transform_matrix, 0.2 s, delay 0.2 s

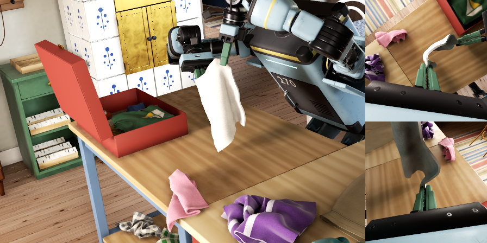R 510 -24 211, 24 67 -70, 97 -23 11, 3. L 509 118 325, 28 -12 -95, -72 -69 -12, 5. Base. Camera 1390 1459 791, -43 -82 -38, -86 51 -11
right matrix: 0.086 0.967 0.238 0.510 0.706 -0.228 0.671 -0.024 0.703 0.110 -0.703 0.211; gripper: 0.003
left matrix: 0.641 -0.716 0.276 0.509 -0.717 -0.687 -0.117 0.118 0.274 -0.123 -0.954 0.325; gripper: 0.005
base: 0.000 0.000 0.000

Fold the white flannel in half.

right matrix: 0.040 0.978 0.207 0.510 0.812 -0.152 0.563 -0.037 0.582 0.145 -0.800 0.234; gripper: 0.000
left matrix: 0.429 -0.867 0.252 0.509 -0.858 -0.479 -0.187 0.127 0.283 -0.136 -0.949 0.311; gripper: 0.000
